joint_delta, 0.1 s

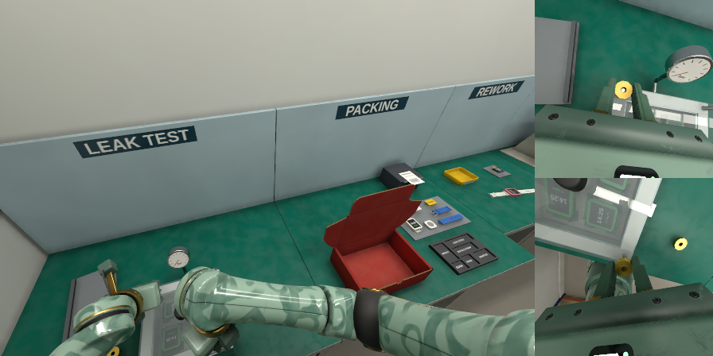R joints 32 7 -66 106 85 -141 -82, 300 12 108, 2 0 -100, 50 -86 1, 26. L joints 17 31 -44 110 24 -81 -105, 471 179 101, 67 -2 -75, -1 -100 1, 26. Torso joints 430. Base. Camera 119 -27 678, 74 -25 -63, -32 -95 0

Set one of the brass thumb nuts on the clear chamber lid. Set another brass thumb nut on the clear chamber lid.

R498502504496492509488489 L501500500498500502499489 B500500500
